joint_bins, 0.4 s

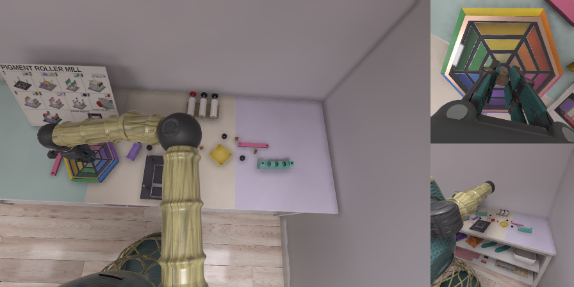R joints 94 -9 69 90 -86 -69 -14, 554 343 55, 0 0 -100, 93 37 0, 21. Torso joints 691. Base. Camera 364 -211 1000, 36 2 -93, 18 -98 5

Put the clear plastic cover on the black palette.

124 128 127 126 124 128 128 25 130 128 128 128
